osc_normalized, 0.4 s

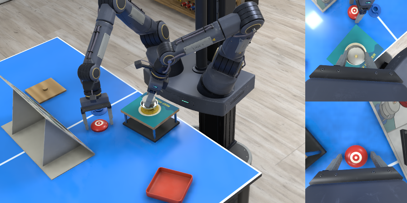R 565 -84 71, 15 22 -96, 82 -57 0, 90. L 430 78 187, 21 -31 -93, -83 -56 0, 50. Camera 1519 1128 1313, -58 -55 -60, -65 76 -7

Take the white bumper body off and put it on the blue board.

[0.000, 0.000, 0.000, 0.000, 0.000, 0.000, -0.64, 0.001, 0.014, 0.175, -0.001, 0.004, 0.021, 0.27]
